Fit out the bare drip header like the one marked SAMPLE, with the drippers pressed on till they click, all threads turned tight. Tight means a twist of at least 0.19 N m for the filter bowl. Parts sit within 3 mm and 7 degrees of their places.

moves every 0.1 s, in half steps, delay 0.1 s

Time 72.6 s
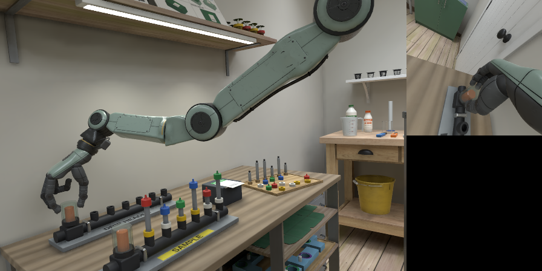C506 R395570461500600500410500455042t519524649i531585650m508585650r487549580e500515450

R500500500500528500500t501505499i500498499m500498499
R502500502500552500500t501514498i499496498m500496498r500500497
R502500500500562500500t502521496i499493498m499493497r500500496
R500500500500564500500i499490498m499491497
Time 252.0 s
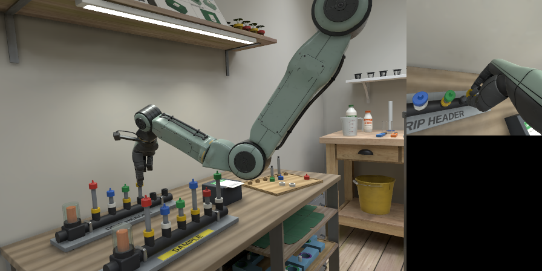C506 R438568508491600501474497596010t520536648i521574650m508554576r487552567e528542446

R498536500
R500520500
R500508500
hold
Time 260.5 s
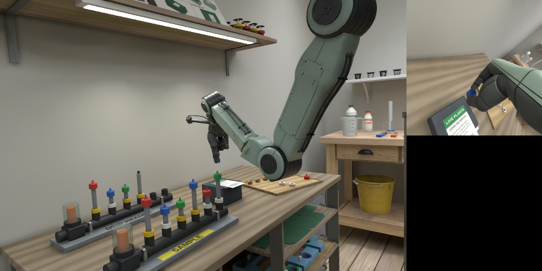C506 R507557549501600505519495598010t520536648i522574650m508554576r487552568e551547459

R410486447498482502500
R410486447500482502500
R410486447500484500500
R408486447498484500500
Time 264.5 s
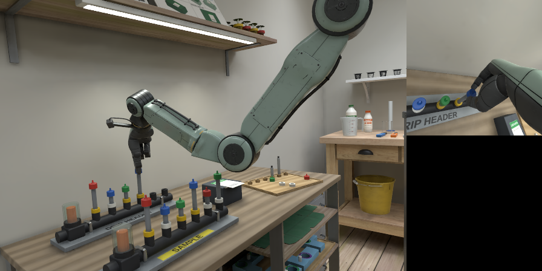C506 R437555509499600503474497597013t520534649i522576650m508554576r487552568e521536447

R500468498i499506499m500501504r500498505
R500476498t500497500m500498508r500499506
R500492500500500498500t500501500i499502500m500496507r500499506
Rt500501500m500499507r500499506
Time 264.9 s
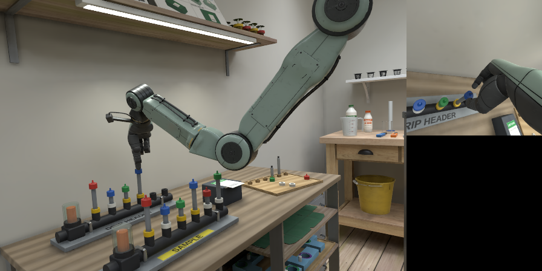C506 R437551508499600503474497597020t520529649i521582650m508554580r487551572e520535448

R500500500m500500506r500498505
Rt500502500i500498500r500498504
Rt500505500i501495500
R500502500t500509500i501492500
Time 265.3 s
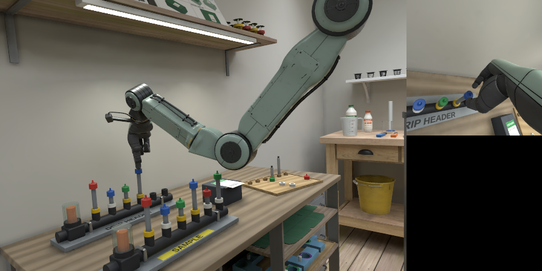C506 R437551508500600503474497597018t520531649i520582650m508552589r487549579e519535448

Rt500510500i501490500
Rt499504500i500494500
Rt499504500i500494500
Rt500501499i500497499
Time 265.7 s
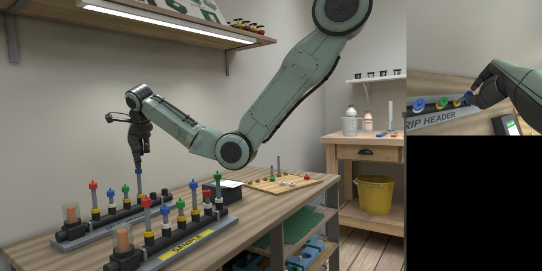C506 R437551508500600503474497597003t520540649i521572650m508552589r487548580e519535448

Rt501506498i501493498m500500498r500500498
R500502500t500502500i500499500m500500501r500501500
R500504500t500501500i500498500m499500500
R500508500t500505499i501494498m500500497r500500498
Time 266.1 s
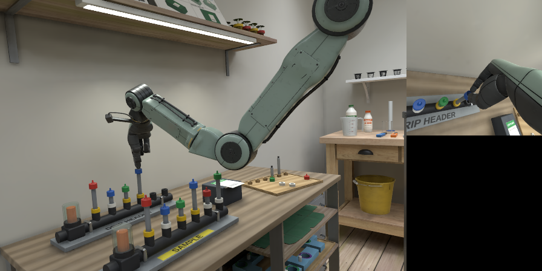C506 R437551508499600503474497597000t520544648i522567649m508552588r487548579e519535448

R500518498t500499501i500502501m500500501r500499500
R502530498m500500502
R502542496i499504501r500500502
R500544498t500497501
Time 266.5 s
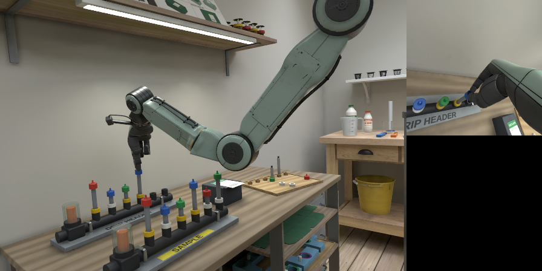C506 R437554508499600504474496597000t520545648i522568650m508552589r487548579e520536447

R502538498
R502536500t500495501i500502500
Rt500494502
hold
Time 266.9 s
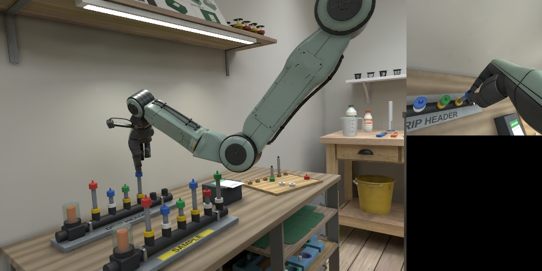C506 R438555508498600504474495597000t519546648i522569650m508552590r487548580e521537447

R502532500t500499501i500499500m500500499
R500516500t501504499i501493498m500500497r500500497
R500500500t501508497i502489496m500499496r500500496
R498498502m500500496
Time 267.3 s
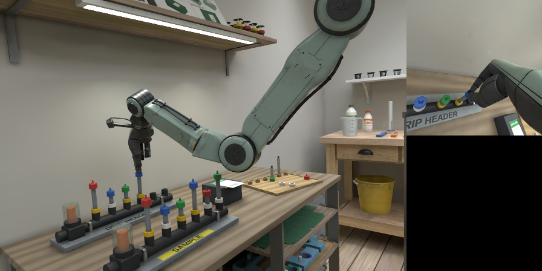C506 R438555508499600504474496597000t519547648i522569650m508552589r487548579e521537447

R500498500t501506498i501491497m500500496r500500496
Rt501507498m500500496
Rt501508498i502490497m500500496r500500497
Rm500500496r500501497
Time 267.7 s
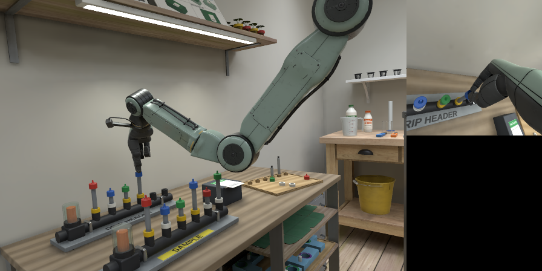C506 R438555508500600503474497597000t520547648i522568649m508552584r487549574e521536447

Rt501507498m500500496r500501497
R498498500t500505498i500493498m500500496r500501497
Rt500503499i500495499m500501497r500501497
Rt500501500i500497499m500501499r500501499
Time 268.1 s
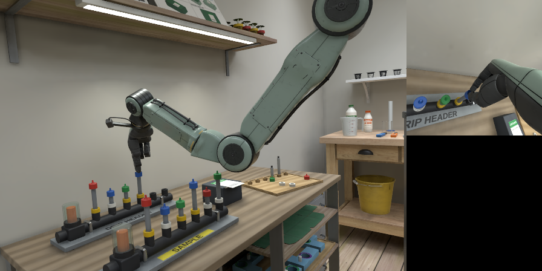C506 R437555508500600503474497597000t520547648i522568650m508552578r487550570e521536447

R500498500i500498499m500500502r500501501
Rt500500499i500499499m500500504r500500503
Rt500499500m500500504r500499504
Ri500501500
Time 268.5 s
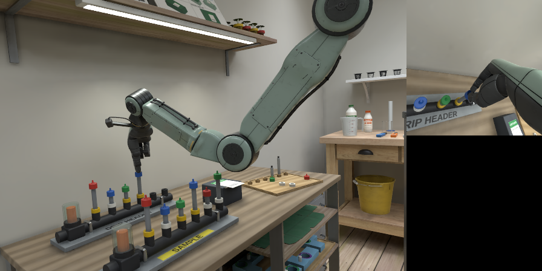C506 R437554508499600503474497597000t520546648i522568649m508553579r487551570e520536447

Rt500494501i499506501m500499504r500499504
Rt500489501i499510501m500499506r500499506
Rt500488500i499511500m500500506r500499506
Ri499507500m500499504
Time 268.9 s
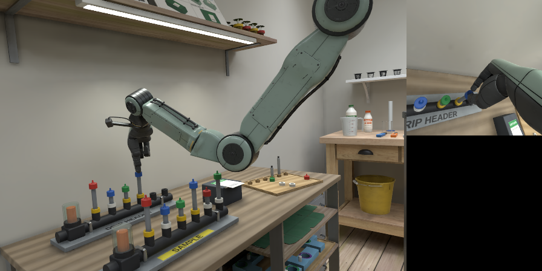C506 R437554508499600503474497597004t520540649i521573650m508552585r487549576e520536447

Rm500500503
Rt500499500
hold
hold
R500496500
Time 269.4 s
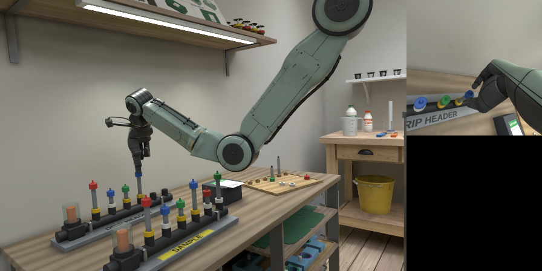C506 R437554508499600503474497597015t519532648i520580650m508552590r487548580e520536447

R500490500
R500482500
R513484508
R536494522
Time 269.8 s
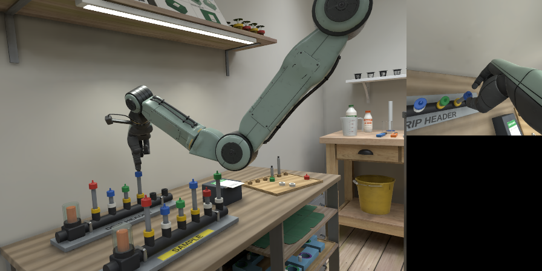C506 R437552508499600503474496597015t519532648i520580650m508552590r487548580e520535447

R560502539
R578504553
R588506559
R590506561
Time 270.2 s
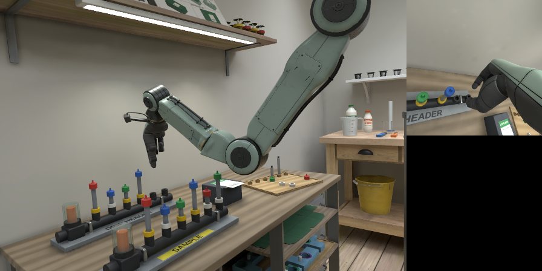C506 R452552518499600503474497597015t519532648i520580650m508552590r487548580e527539450

R590506561502500500500
R590506559
R590506559
R590504561
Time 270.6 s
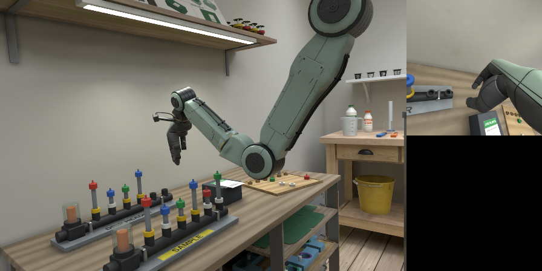C506 R472553531499600504474496596015t519532648i520580650m508552590r487548580e539544454

R590506561
R590506561
R590506559
R590504559
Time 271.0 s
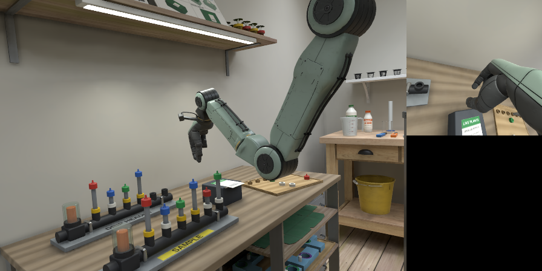C506 R492555545499600504474496596015t519532648i520580650m508552590r487548580e548547459

R590504561
R590506561
R590506561
R590506561
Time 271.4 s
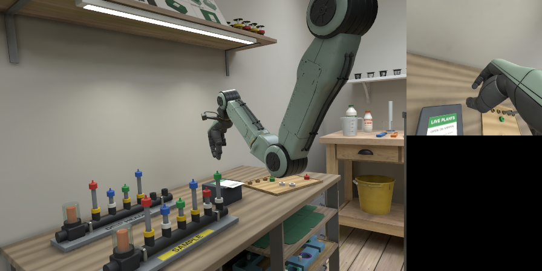C506 R512556558499600504474496596015t519532648i520580650m508552590r487548580e557547464

R590506559
R590504559
R590506559
R588504559
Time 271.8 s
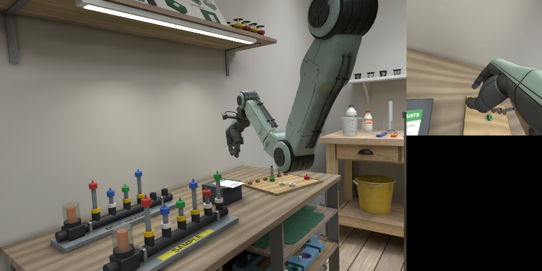C506 R532557572499600504474496596015t519532648i520580650m508552590r487548580e565546470

R590504561502500500500
R590506561
R590506559
R590504559
